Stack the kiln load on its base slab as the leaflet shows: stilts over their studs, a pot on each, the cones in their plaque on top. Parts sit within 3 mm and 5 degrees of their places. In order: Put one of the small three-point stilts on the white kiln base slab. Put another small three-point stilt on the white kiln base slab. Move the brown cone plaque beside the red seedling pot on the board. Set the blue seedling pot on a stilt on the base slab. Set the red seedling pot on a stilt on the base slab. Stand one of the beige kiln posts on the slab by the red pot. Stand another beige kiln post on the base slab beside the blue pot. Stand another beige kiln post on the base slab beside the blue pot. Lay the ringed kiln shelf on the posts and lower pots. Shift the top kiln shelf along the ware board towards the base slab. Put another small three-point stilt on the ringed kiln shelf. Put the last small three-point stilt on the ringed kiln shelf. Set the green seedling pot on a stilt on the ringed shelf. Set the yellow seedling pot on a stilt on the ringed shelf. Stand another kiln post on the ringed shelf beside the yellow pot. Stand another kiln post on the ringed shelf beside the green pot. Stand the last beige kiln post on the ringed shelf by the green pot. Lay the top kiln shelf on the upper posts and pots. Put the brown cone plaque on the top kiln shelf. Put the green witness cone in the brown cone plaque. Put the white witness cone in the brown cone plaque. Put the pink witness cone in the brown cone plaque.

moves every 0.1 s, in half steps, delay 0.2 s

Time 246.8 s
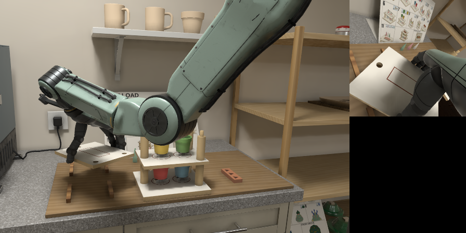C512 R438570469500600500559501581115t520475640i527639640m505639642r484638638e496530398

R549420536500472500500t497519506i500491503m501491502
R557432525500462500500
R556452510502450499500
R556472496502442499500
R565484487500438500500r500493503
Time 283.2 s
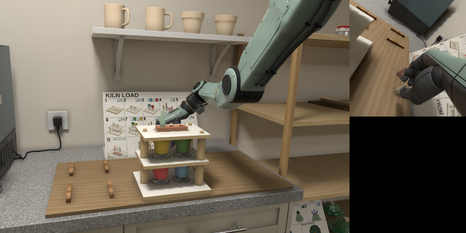C512 R492589529492600501400492500015t520539648i531573650m508573650r486548580e545515453

R500514500
hold
hold
Ri500497500m500498500
Rt500504501i500494500m500495500
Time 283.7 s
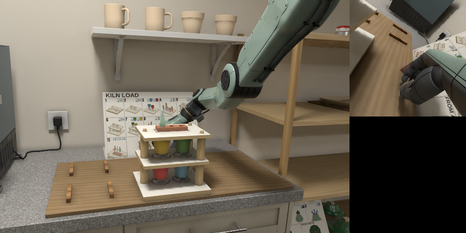C512 R492594529492600501400492500015t520539648i531573650m508573650r486548580e545513454

Ri500493500
Rt500504500i500493499m500495500
Rt500506500i500494500m500495500
Rt500506500i500496500m500495500
Rm500495500
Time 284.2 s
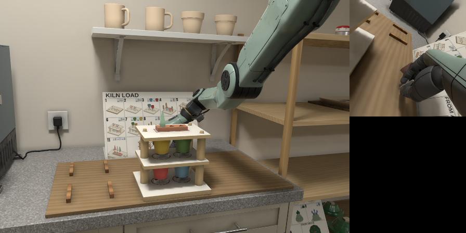C512 R492594529492600501400492500004t520543649i531565650m508567650r486548580e545513454

Rt500502499i499497499m500499499
Rt500506497i499495498m500498498r500500499
Rt500510496i499494497m500497497r500500496
Rm500496498
R500496500t501510497i499496499r500500496
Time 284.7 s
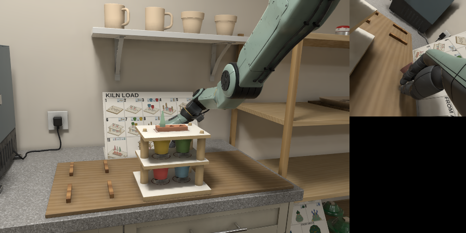C512 R492594529492600501400492500000t520547649i531562650m508564650r486549579e545513454

R500480500t501509497m500495498r500500497
R501460497r500500497
R502444495500502500500i498495498r500501497
R502434490498506501500
R500430487498508501500r500501497
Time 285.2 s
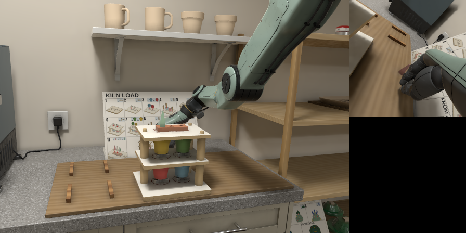C512 R492587529492600501400492500000t520548648i531561650m508564650r486549573e546518450

R500434482497512499500
R501438475497516499500r500501497
R503440470498518501500
R503442462497522499500
R503444458497526499500r500501499
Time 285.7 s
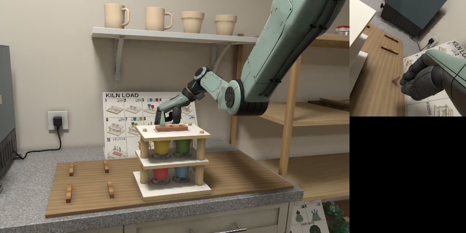C512 R492569524492600502401492512000t520547648i531561650m508564650r486550569e547527441

R502448454497528499500
R503454449497532499500
R505456444497536499500
R504456437497540499500
R505458430497544499500
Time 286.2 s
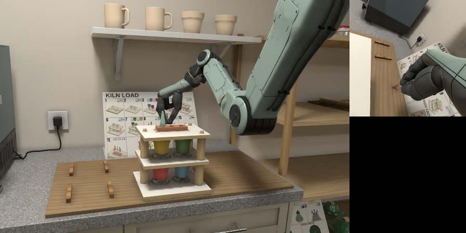C512 R494554511493600503408492538000t520547648i531561650m508564650r486551568e548536426

R506458423497548499500
R508454418497554499500
R506452414497556499500
R507454416497554499500
R506464423497550499500
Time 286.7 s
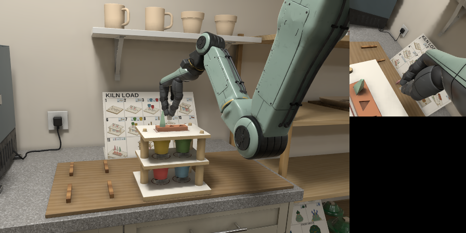C512 R496542491494600504435493576000t520547648i531561650m508564650r486551568e548544408

R505490430498544501500
R504516442497536499500
R503532467497522499500
R501534488
R499522498497502499500
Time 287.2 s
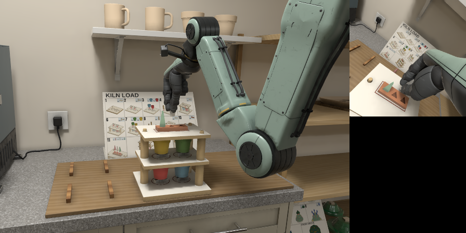C512 R497538472495600506471493596000t520547648i531561650m508564650r486551568e549547395

hold
hold
hold
R501506497504500498500
R501512497506500499500t502510497i499496499m499494497
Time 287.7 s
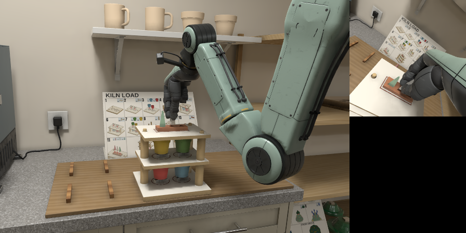C512 R497542472496600505473494596000t520547648i531561650m508564650r486551568e550548394

R499514498506500499500
R500512500
R500514500
R500512500
R500506500
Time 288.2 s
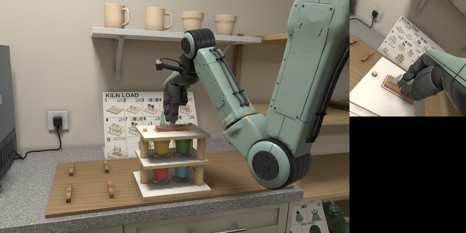C512 R497545471497600508473491596000t520548648i531561650m508563649r486551568e552548389

hold
R500504500
hold
R498500501
hold
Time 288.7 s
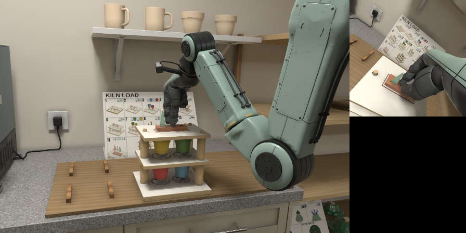C512 R497546471497600509474491596000t520548648i531561650m508563649r486551568e553549389

Rt501509497m500496498
hold
Rt501508497i499496498
Rt500503499i500498499m500498499
Rt500499500i500501500m499500500
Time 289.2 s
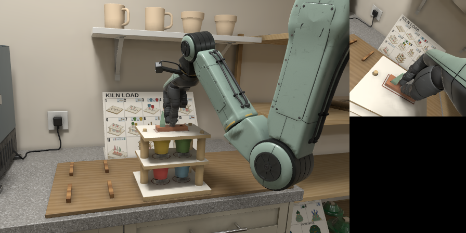C512 R497546471497600508473491596000t520548648i531561650m508563649r486551568e553549389

Rm500501500
Rt500499500i499501500m500501500
Rt500499500i500501500m500502500
Rt500498500i500503500m500503500
Rt500494500i501511501m500507500r500499502
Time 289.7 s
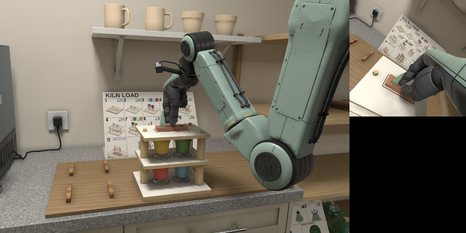C512 R497546471497600508473491596000t520546648i531563650m508564649r486551568e553549389

Rt500492500i499510499m501511500r500499506
Rt500494500i499509499m501507500r500497508
Ri499503499r500498508
Rr500499506
hold
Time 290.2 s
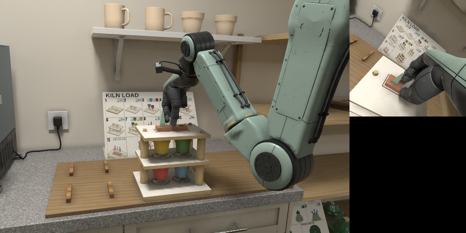C512 R497546471497600508473491596017t520538648i530574650m508575649r486549574e553549389

Rr500500502
hold
hold
R502482499
R502462499
R499442503
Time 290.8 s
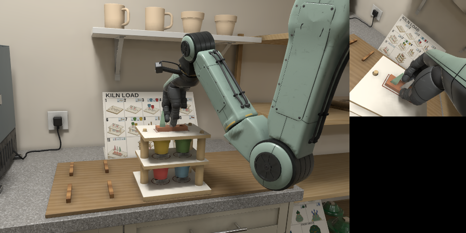C512 R497546471497600508473491596018t520538648i530574650m508575649r486548579e552548390

R496432511498496501500t500501500
R489444532496486500500t500502500
R482470554494474501500t500505499i500498500m500498500r500500498
R480504566492468502500t500501500i500499500r500500501
R480532571493466504500t500502500m500499500r501500500
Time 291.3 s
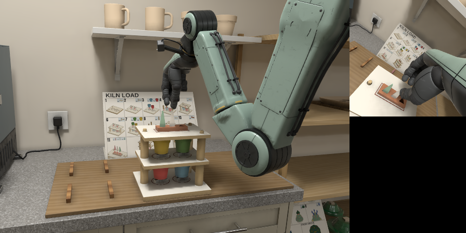C512 R495531476496600507466492594016t520539648i530574650m508575649r486548579e543544405

R477548574494464505500t499498501m500500501r500500501
R474556578494462505500
R474556578495462507500
R476556577496464509500
R479552573496466509500
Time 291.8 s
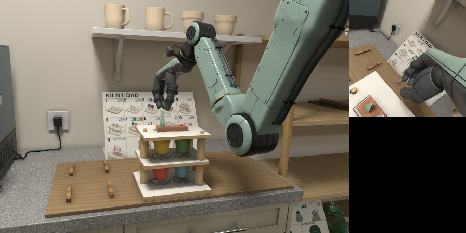C512 R489542496493600496436498577015t519539649i530573650m508573650r486548579e544539419

R480548566497468508500
R480544562498472510500
R482542554498476510500
R485540550499476507500
R485540546499478507500
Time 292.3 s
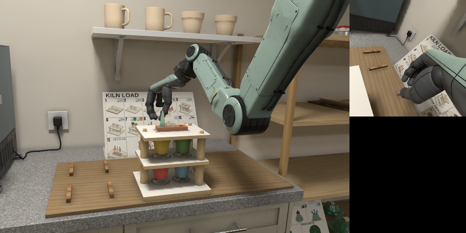C512 R483555514488599488416496553015t519539649i530573650m508573650r486548579e543530435

R487546540500482504500
R489552535500486504500
R488558526500488504500
R495566516502492504500
R497564508
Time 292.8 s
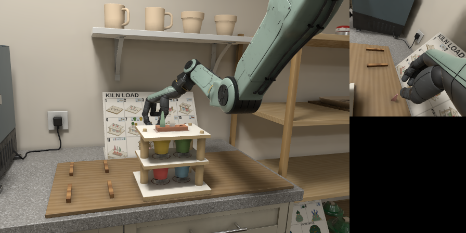C512 R479567526486598484407492537015t519539649i530573650m508573650r486548579e541519447

R498552501
R499536498
R499518498500500500500
hold
hold
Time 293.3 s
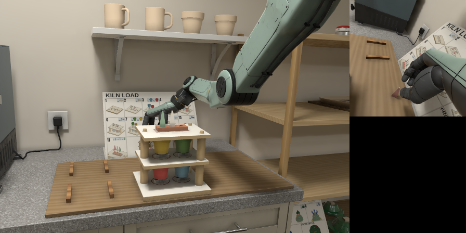C512 R478580527485597484406491534015t519539649i530573650m508573650r486548579e541517449

R497514490
R494530483
R495544487
R498548496
R500542500
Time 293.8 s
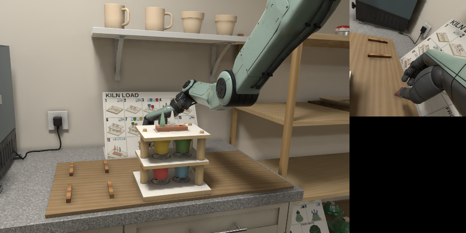C512 R478585525485597483406491534015t519539649i530573650m508573650r486548579e541518448

R501532502
R500518500
hold
hold
Rt500503500m500498500
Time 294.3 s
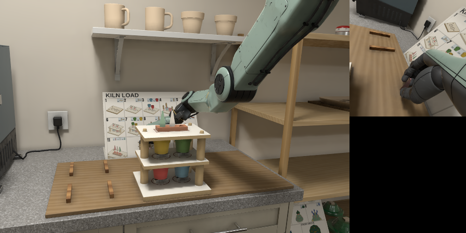C512 R478594525485597483406491534015t519539649i530573650m508573650r486548579e540516450

Rt500506500i500496501m500494500
Rt500506500
Rt500506500i500495500m500494500
Rt500505500i500493500m500494500
Rt500505500i500493500m500495500
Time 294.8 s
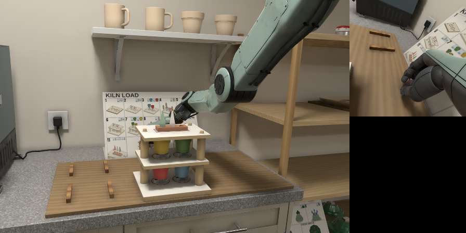C512 R477594525485597483406491534005t519545649i530570651m508568650r486548579e540516450

Rt500502499i500497499m500498499
Rt501506498m499497498r500500499
Rt501510496i499498498m499496497r500500496
Rt501508497
Rt500507498i499496499r500500496
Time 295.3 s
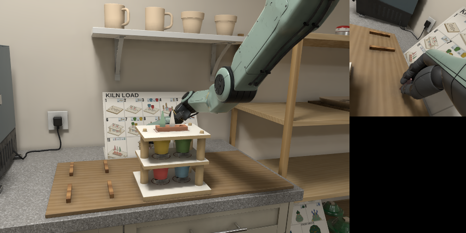C512 R477594525485597483406491534000t520548649i531566650m508564650r486548579e540516450

Ri499495498m500497499r500500497
Rr500500497
Rr500501497
hold
R500496500i499496499r500501497
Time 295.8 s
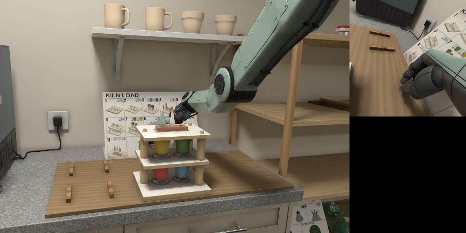C512 R477594525485597483406491534000t520549649i531566650m508563650r486549573e540516450

R502478499
R502458499
R500432500r500501498
R501414497500502500500t500508497
R504412491500504500500t500509497i499495498r500502498
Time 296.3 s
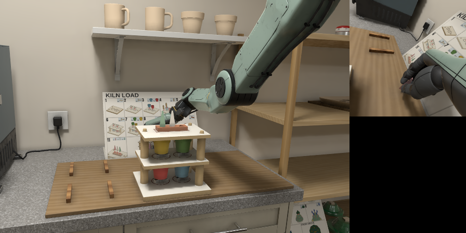C512 R478587525485597484406491534000t520549649i531566650m508563650r486550570e541519447

R507420483499506498500t500510497i499494498m500496498
R510426479499510498500
R513434473501514497500
R517442467501516497500
R519446461500518496500
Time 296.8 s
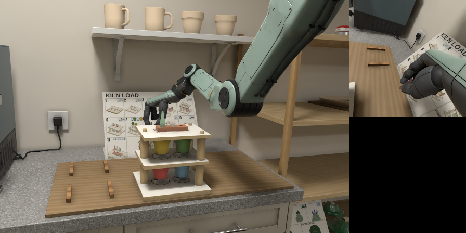C512 R480564521485598486409492541000t520549649i531565650m508563650r486552567e543527439

R522450455500522496500
R526456449501524497500
R527462444503528496500
R531466437502532495500
R535470431502534495500
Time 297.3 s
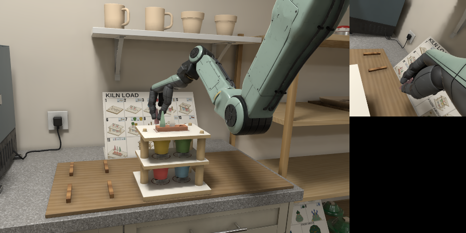C512 R486550510485599492420492559000t520549649i531565650m508564650r486552567e546536426

R537472427503536496500
R541472421504540498500
R543470417504542498500
R543470416504542498500
R538480425504538498500
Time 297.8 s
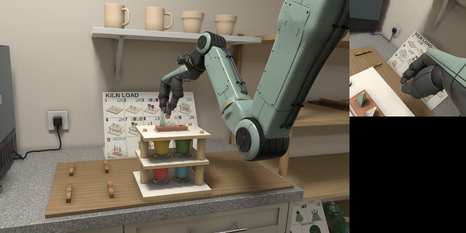C512 R496541490486599502446491583000t520549649i531565650m508564650r486552567e550545405

R534494438504532498500
R521514458501522497500
R512530478499512498500
R504526494
R502512499t500507498i498495498m500497499
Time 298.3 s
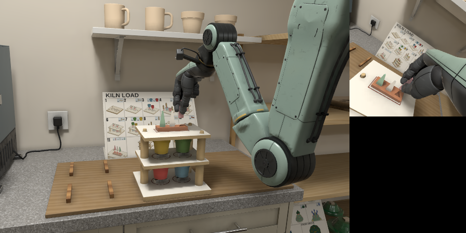C512 R505540473488599509472488595000t520549649i531565650m508564650r486552567e556549388

R500504500t500506498i499496498
hold
hold
R498502501499500498500r500500501
R498508501500498496500
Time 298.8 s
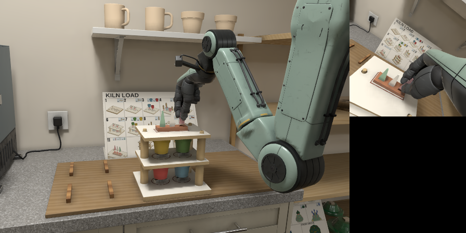C512 R505542473488599509473488596000t520549649i531566650m509564650r486552567e556549387

R498512501
R497514499
R499512498
R500512500
R500508500
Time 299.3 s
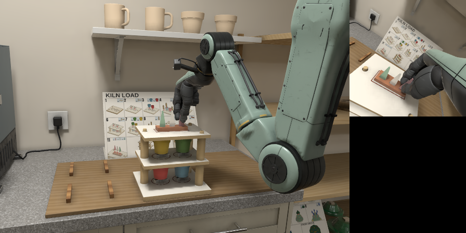C512 R505545473490599509472489595000t520549649i531565650m509564650r486552568e557549386

hold
R500502500
hold
Rt500506498m500498499
Rt500503499i499498499m500499499
Rt500499500i500501500m500501500
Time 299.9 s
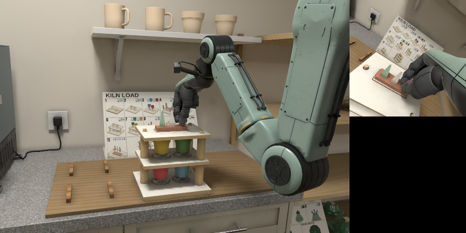C512 R505546473490599509472489595000t520549649i531566650m509564650r486552568e558549385

hold
Rt500499500i500501500m500501500
Rt500499500i500501500m500501500
Rt500498500i500502500m500503500
Rt500494500i500506500m500508500r500499502
Rt500491500i500510500m500512500r500498505
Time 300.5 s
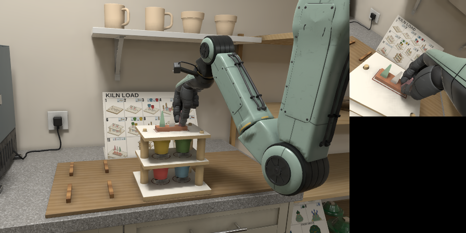C512 R505546473490599509472489595001t520547649i531568650m508565650r486552568e558549385

Ri499508500m500508500r500497508
Ri499503500m500503500r500498508
Ri500498500m500499500r500499506
Ri500497500
hold
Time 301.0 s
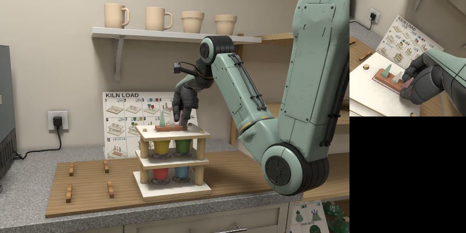C512 R505546473490599509472489595019t520538649i531576650m508575650r486549578e558549385

Rr500500501
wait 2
R500482500
R502462499
R505448502499500498500
R513442507
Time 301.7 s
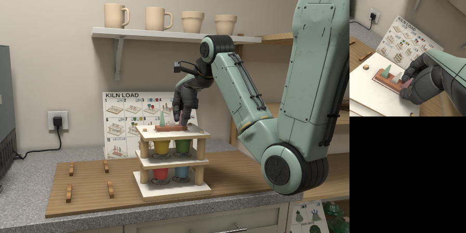C512 R505544473490599509472489595017t520538649i531574650m508575650r486549580e556549388

R532452515496500497500
R550470524495500494500t500498500i500502500m500502500
R565490530495500494500t500495500i500506500m500505500
R574506532495500494500t500491500i500509500m500508500
R578514535494500492500t500489500i500510500m500510500
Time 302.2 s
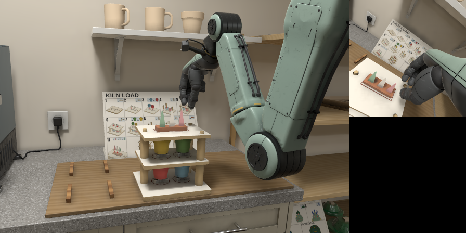C512 R514532477493600507471492595019t520537649i531575650m508576650r486549580e553547400

R578516535494500492500t500489500i500511500m500511500
R566514529495500494500t500489500i500511500m500511500
R550514524495502494500t500489500i500511500m500511500
R530518514t500489500i500511500m500511500
R512524505t500488500i500511500m500511500
